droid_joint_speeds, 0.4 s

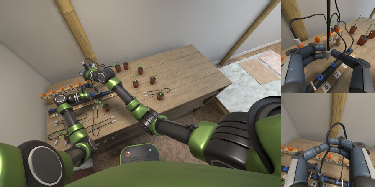R joints -40 29 86 34 -51 64, 660 279 1180, 86 40 -31, 45 -88 12, 0, tips 0 -6 130, 12 7 131, -12 8 131. L joints 30 9 88 74 -101 13, 620 285 1024, 84 -43 -31, -48 -88 -7, 11, tips 0 15 130, 12 -14 131, -12 -14 130. Torso joints 718. Base. Camera 101 -7 1707, 50 -7 -86, -13 -99 0

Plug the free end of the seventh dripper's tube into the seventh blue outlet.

[0.00, 0.00, 0.00, 0.00, 0.00, 0.00, 1.00, 0.000, 0.000, 0.000, 0.000, 0.000, 0.000, 0.000, 0.000, 0.000, 0.00, 0.00, 0.00, 0.00, 0.00, 0.00, 1.00, 0.000, -0.011, -0.009, 0.000, 0.008, -0.006, 0.000, 0.006, -0.005, 0.000, 0.000, 0.000, 0.000]
